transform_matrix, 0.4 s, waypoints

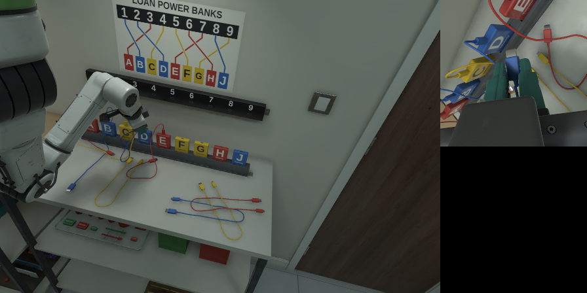R 761 17 1045, 54 6 -84, -57 -71 -42, 16. Base. Camera 53 -379 1549, 81 10 -58, 21 -97 13
matrix: 0.621 -0.570 0.538 0.761 -0.704 -0.707 0.062 0.017 0.345 -0.418 -0.841 1.045; gripper: 0.016
base: 0.000 0.000 0.000

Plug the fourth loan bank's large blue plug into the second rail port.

matrix: 0.794 -0.193 0.577 0.793 -0.356 -0.916 0.185 0.152 0.493 -0.352 -0.796 1.100; gripper: 0.000
base: 0.000 0.000 0.001
